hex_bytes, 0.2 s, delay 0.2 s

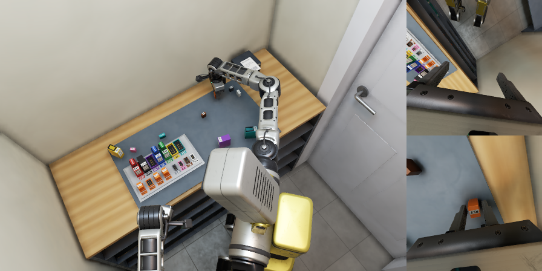R -11 1258 932, 0 100 0, -30 0 95, 35. L -183 973 181, 0 100 0, -24 0 -97, 110. Base. Camera 1301, -6 88 48, 100 6 0

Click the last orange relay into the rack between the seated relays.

7FF7FA7DB8008007F2FFF800800800800800800000800800800
